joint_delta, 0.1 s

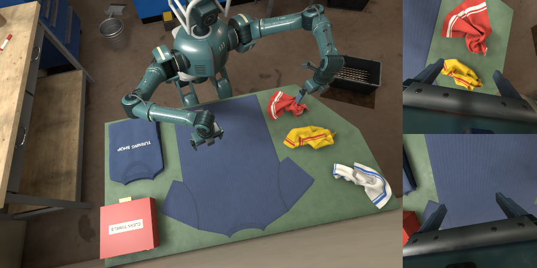R joints 116 38 -100 87 -70 98 -132, 492 -196 998, 0 0 -100, 0 100 0, 110. L joints 124 50 -112 84 111 -97 31, 494 320 1000, 0 0 -100, 0 100 0, 110. Torso joints 274. Base. Camera 792 -291 1843, -38 9 -92, 42 90 -8

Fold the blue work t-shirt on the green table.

L500500500499500500500500 B503498514
